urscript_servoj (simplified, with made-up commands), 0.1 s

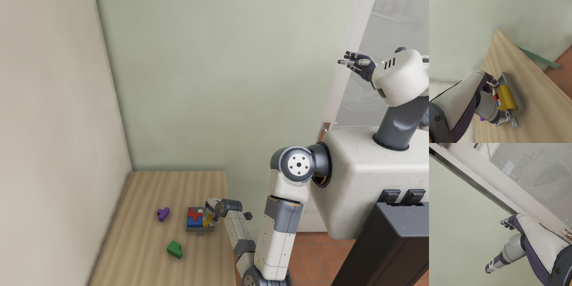R joints 70 41 -41 132 -159 74 -35, 550 -95 690, 60 79 7, 79 -61 2, 96, tips 15 -12 123, 21 106 124, 4 106 125, -13 107 122, -28 104 102. L joints -39 12 20 121 1 -45 -10, 292 439 49, 1 44 -90, -100 0 -1, 40, tips 16 -9 125, 16 -83 126, 6 -45 62, -10 -42 56, -22 -42 51. Torso joints 901. Camera -461 461 984, 82 -4 -57, -3 -100 2
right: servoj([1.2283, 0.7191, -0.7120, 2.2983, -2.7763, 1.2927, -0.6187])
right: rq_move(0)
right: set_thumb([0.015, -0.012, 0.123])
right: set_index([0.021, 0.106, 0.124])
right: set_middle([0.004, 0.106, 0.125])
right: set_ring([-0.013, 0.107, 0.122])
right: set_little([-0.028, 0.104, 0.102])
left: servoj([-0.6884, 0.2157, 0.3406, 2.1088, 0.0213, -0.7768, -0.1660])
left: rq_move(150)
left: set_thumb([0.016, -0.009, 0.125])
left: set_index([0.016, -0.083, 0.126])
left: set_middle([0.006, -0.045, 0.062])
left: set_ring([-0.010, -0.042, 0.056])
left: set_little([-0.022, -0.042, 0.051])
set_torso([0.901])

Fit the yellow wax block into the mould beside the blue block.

right: servoj([1.2309, 0.7189, -0.7109, 2.2971, -2.7735, 1.2934, -0.6195])
left: servoj([-0.6934, 0.2365, 0.3231, 2.0891, 0.0028, -0.7587, -0.1286])
left: rq_move(191)
left: set_thumb([0.016, -0.032, 0.122])
left: set_index([0.017, -0.062, 0.123])
left: set_ring([-0.011, -0.043, 0.056])
set_torso([0.900])
